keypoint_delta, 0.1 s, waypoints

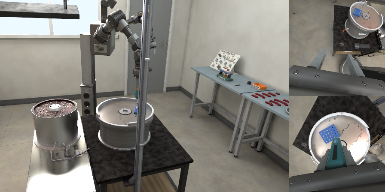R -8 557 1511, 0 100 0, -30 0 -95, 34. L 98 476 2212, 11 77 -63, -99 0 -17, 60. Base. Camera 1711, 2 39 92, 100 -6 0

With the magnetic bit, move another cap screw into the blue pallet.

R498517500491499468511499532 L500501500500498499500499499 B500500501
